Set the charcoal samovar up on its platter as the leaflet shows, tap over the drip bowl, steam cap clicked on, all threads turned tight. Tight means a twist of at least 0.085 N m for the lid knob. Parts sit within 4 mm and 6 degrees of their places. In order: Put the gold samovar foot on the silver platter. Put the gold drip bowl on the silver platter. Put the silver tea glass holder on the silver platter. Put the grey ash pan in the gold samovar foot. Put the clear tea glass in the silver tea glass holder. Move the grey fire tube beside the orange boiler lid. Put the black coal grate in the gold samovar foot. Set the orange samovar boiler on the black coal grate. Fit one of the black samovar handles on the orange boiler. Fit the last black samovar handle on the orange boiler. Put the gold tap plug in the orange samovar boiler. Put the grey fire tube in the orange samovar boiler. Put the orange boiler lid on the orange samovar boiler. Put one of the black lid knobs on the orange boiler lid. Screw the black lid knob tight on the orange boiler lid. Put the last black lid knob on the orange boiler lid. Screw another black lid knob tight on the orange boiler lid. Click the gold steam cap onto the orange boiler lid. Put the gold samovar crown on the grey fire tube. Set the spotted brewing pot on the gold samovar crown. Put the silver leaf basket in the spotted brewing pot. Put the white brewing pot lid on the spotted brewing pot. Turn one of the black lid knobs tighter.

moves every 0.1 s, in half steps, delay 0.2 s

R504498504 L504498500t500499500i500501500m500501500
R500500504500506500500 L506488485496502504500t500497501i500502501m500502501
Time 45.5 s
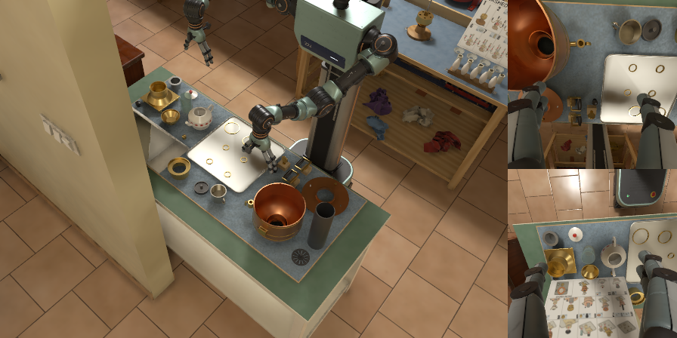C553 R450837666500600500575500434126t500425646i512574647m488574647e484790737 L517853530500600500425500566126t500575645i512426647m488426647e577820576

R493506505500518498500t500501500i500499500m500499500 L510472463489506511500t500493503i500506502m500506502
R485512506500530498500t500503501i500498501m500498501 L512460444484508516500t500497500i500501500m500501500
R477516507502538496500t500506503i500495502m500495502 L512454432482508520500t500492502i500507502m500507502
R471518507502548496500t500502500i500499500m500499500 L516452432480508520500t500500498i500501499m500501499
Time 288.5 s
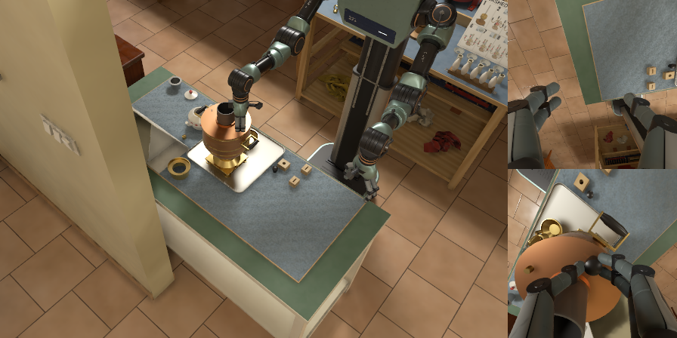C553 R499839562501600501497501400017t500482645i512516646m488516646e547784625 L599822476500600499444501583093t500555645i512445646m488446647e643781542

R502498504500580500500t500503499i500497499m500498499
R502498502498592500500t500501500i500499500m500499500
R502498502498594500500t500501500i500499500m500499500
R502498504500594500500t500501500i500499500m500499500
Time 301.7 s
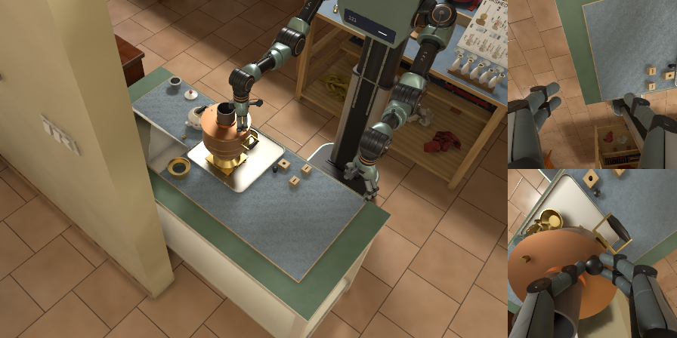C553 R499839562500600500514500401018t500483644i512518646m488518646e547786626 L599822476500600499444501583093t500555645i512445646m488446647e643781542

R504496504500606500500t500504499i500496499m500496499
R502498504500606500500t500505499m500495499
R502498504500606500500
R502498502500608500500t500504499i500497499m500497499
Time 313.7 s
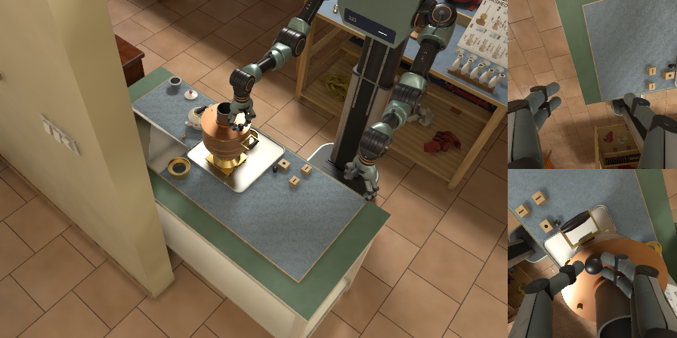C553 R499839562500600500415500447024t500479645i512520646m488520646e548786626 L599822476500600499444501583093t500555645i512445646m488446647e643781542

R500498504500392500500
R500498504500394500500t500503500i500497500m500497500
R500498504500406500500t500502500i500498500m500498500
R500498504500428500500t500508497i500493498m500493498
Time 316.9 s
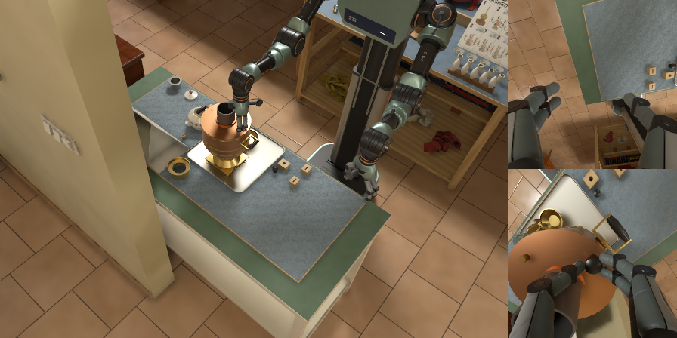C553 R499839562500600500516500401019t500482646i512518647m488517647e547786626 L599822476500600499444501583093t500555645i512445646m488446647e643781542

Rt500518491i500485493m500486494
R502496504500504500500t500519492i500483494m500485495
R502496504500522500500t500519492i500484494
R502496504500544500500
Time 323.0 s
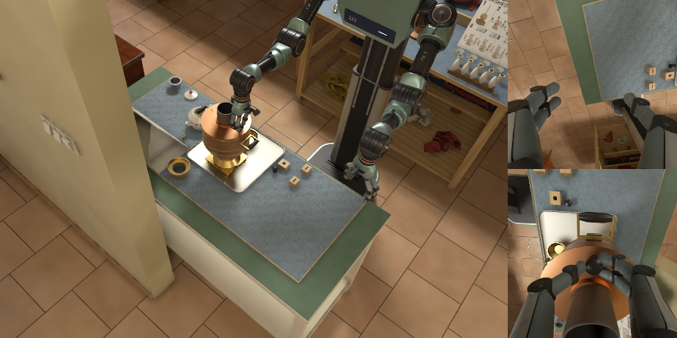C553 R499839562500600500443500418016t500484644i512516646m488517646e548786626 L599822476500600499444501583093t500555645i512445646m488446647e643781542

R500496504500528500500
R500496504500520500500
hold
hold
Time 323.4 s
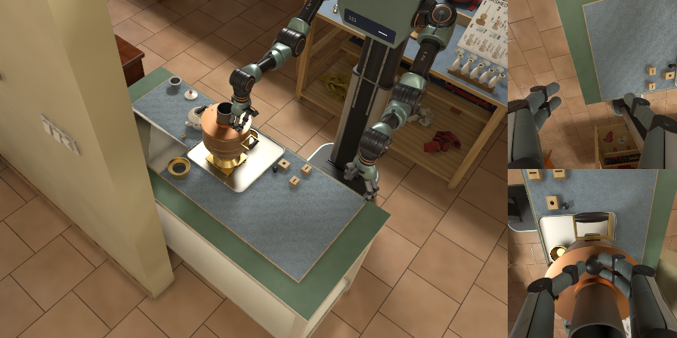C553 R499839562500600500433500426016t500484644i512516646m488517646e548786626 L599822476500600499444501583093t500555645i512445646m488446647e643781542

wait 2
Rt500509497i500492498m500492498
Rt500499500i500499500m500499500
Rt500499500i500501500m500501500
Rt500498500i500502500m500502500
Rt500497500i500503500m500503500
Ri500503499m500503499
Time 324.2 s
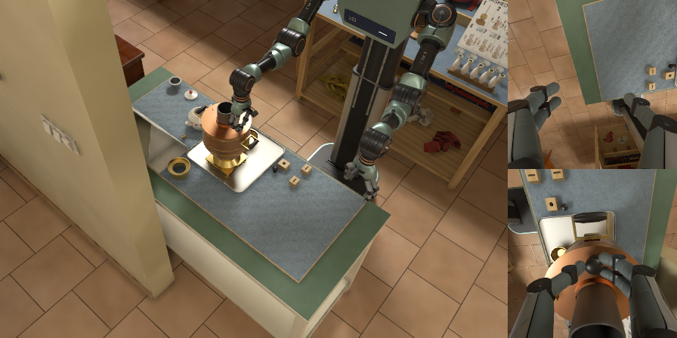C553 R499839562500600500432500426019t500482645i512518647m488518647e548786626 L599822476500600499444501583093t500555645i512445646m488446647e643781542

Rt500498500
hold
hold
Rt500498500i500501500
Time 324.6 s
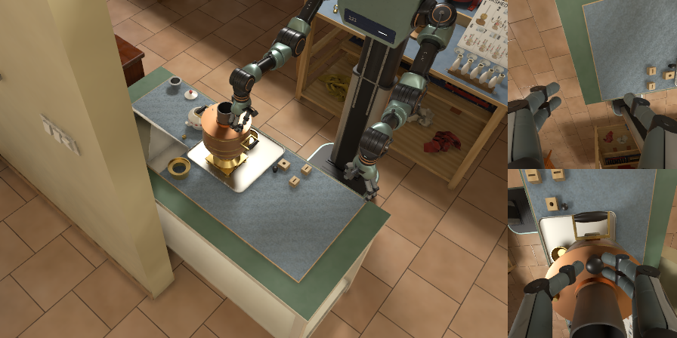C553 R499839562500600500432500427026t500479645i512521646m488522646e548786626 L599822476500600499444501583093t500555645i512445646m488446647e643781542

R502484504i500502501m500501501
R502460504t500498501
R522450501500496500500t500497501i500502501m500502501
R559460501500492500500
R581496507500494498500t500498500i500502500m500502500
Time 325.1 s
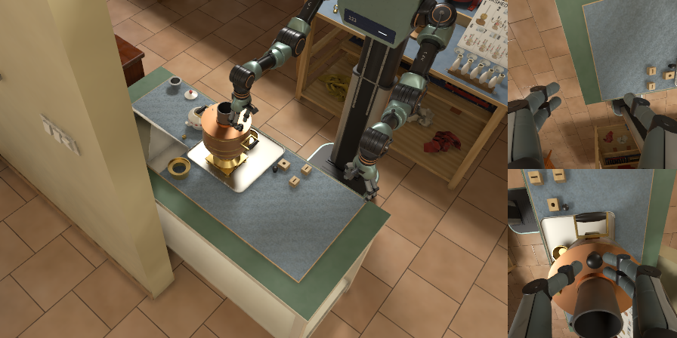C553 R500833562500600500433500426030t500476645i512523647m488523647e549786625 L599822476500600499444501583093t500555645i512445646m488446647e643781542

R584538516498500498500
R575566524491494495500t500498500
R565576525481478488500i500501500m500501500
R543566537479460488500i500501500m500501500
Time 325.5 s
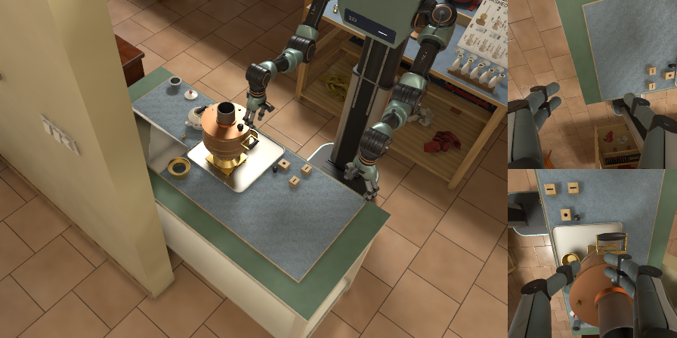C553 R518839564501600497436498423034t500474646i512525647m488525647e562799629 L600822476500600499444501583093t500555645i512445646m488446647e643781542

R512546567490448499500i500501500m500501500
R492528586501444508500t500499500i500502500m500502500
R488516590507444511500
R489508582509450511500t500498500
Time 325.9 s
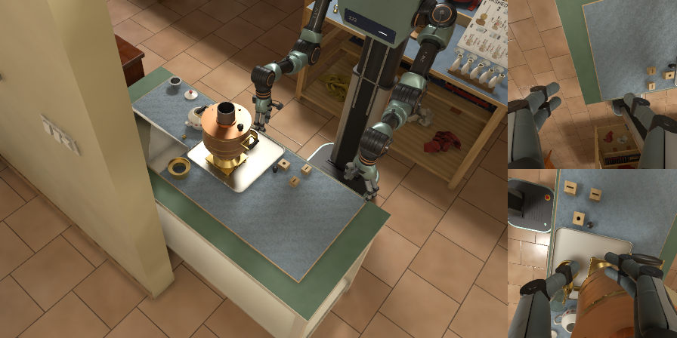C553 R523849574507599489462493408036t500473646i512526647m488526647e567809640 L599822476500600499444501583093t500555645i512445646m488446647e643781542

R492506571511456509500
R494502555509466507500i500501500m500501500
R497500541506476503500
R499500526504484502500
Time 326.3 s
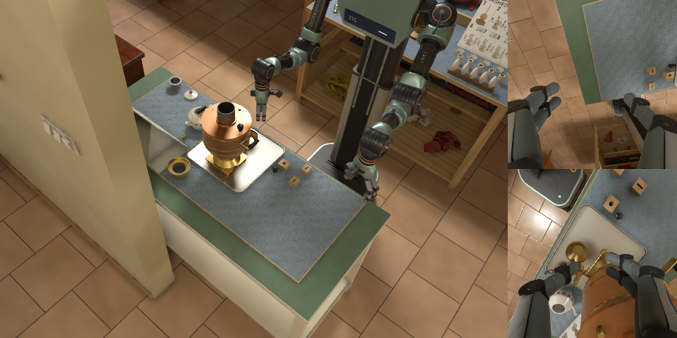C553 R520852591502600497498497400039t500471646i512527647m488527647e569815651 L599822476500600499444501583093t500555645i512445646m488446647e643781542

hold
R500498504
hold
hold
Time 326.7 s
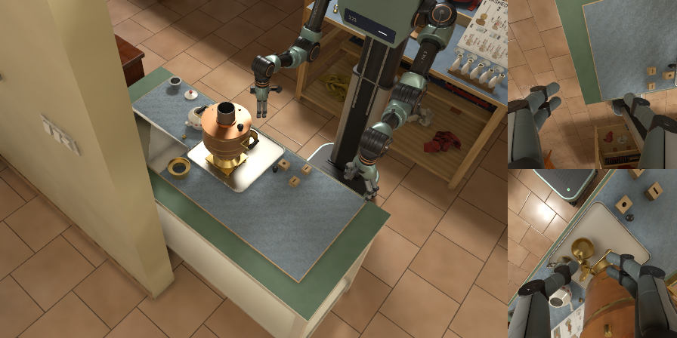C553 R520852595500600499507499400040t500471646i512528647m488528647e569816654 L599822476500600499444501583093t500555645i512445646m488446647e643781542

hold
B500501500
B504508500
B510520500
B516533500
B520544499
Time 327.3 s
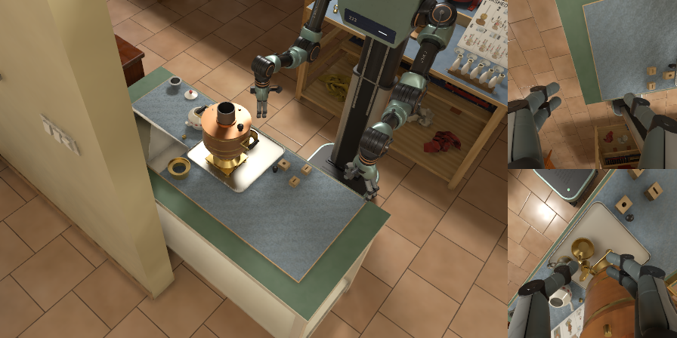C553 R520852594501600499507499400040t500471646i512528647m488528647e571816650 L600821475500600499444501583093t500555645i512445646m488446647e644780538

R509498489 B523551499
B524551500
B522546500
R497498512500500500500 B518538500
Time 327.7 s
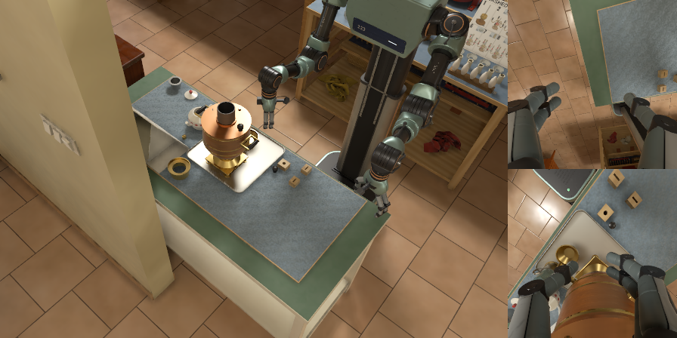C553 R528852576501600499507499400040t500471646i512528647m488528647e578816635 L607822457500600499445501583093t500555645i512445646m488446647e651780522

B512526499
B505511500
hold
hold
